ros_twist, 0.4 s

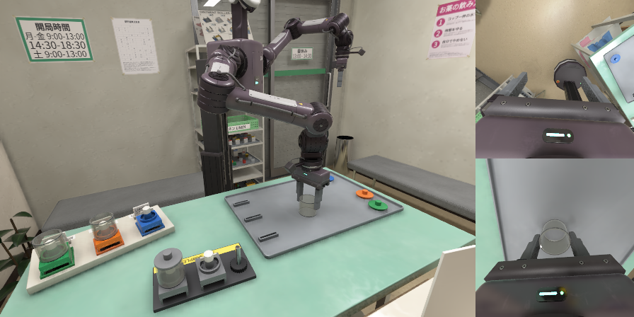R 417 -373 46, 0 0 -100, -85 52 0, 57. L 483 285 376, 0 0 -100, 0 -100 0, 110. Base. Camera 465 -1060 452, -37 86 -35, 93 38 -5

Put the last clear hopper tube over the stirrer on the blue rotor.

right_twist: {linear: {x: -0.005, y: -0.004, z: 0.028}, angular: {x: 0.00, y: 0.01, z: 0.00}}
right_gripper: {position: 0.047}
left_twist: {linear: {x: 0.000, y: 0.000, z: 0.000}, angular: {x: 0.00, y: 0.00, z: 0.00}}
left_gripper: {position: 0.110}
cmd_vel: {linear: {x: 0.000, y: 0.000}, angular: {z: 0.000}}
